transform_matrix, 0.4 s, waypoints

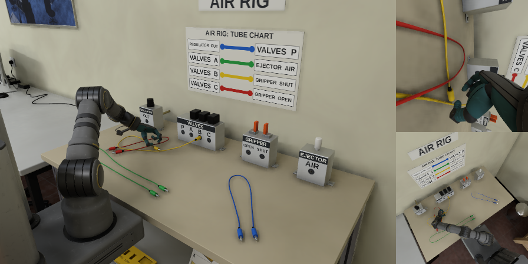R 530 206 27, -5 -66 -75, 100 -7 0, 15, tips 14 20 90, 14 58 91, 5 37 62. Base. Camera -294 -699 602, 71 58 -40, 62 -78 -3
matrix: 0.054 0.997 -0.049 0.530 0.752 -0.073 -0.655 0.206 -0.657 -0.001 -0.754 0.027; gripper: 0.015; thumb: 0.014 0.020 0.090; index: 0.014 0.058 0.091; middle: 0.005 0.037 0.062
base: 0.000 0.000 0.000

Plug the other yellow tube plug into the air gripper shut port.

matrix: 0.054 0.997 -0.049 0.530 0.752 -0.073 -0.655 0.203 -0.657 -0.001 -0.754 0.005; thumb: 0.014 0.019 0.090; middle: 0.005 0.037 0.061
